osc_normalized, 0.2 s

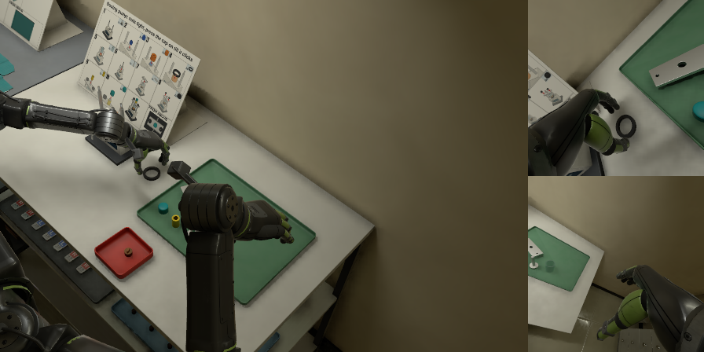R 418 -325 1227, 0 0 -100, 100 0 0, 96, tips 15 -12 123, 21 106 124, 4 106 125, -13 107 122, -28 104 102. L 570 240 839, 1 0 -100, -100 0 -1, 58, tips 15 -10 124, 24 -83 125, 7 -84 125, -10 -40 66, -21 -39 60. Base. Camera 9 -709 2017, 50 46 -74, 75 -65 11

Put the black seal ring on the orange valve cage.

[0.000, 0.000, 0.000, 0.000, 0.000, 0.000, -1.00, 0.000, 0.000, 0.000, 0.000, 0.000, 0.000, 0.000, 0.000, 0.000, 0.000, 0.000, 0.000, 0.000, 0.000, 0.000, -0.001, 0.005, -0.072, 0.000, 0.000, 0.000, -0.21, 0.000, 0.000, 0.000, 0.000, 0.000, 0.000, 0.000, 0.000, 0.000, 0.000, 0.000, 0.000, 0.000, 0.000, 0.000, 0.000, 0.000, 0.000]
